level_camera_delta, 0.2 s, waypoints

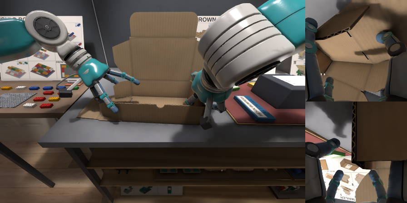R 157 177 286, 26 70 66, -48 -50 72, 72, tips 0 -42 123, 43 0 123, 0 43 123, -43 0 123. L -109 194 304, 59 81 2, -80 59 -14, 111, tips 0 50 126, 78 0 121, 0 -74 123, -74 0 122. Base. Head 0 36. Camera 240, 0 58 81, 100 0 0

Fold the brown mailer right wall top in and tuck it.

R502508502499499499500t500500500i490500499m500500500r500500500 L498518499499499499515t500523496i495500502m500500500r501500501 B500500500 E500500
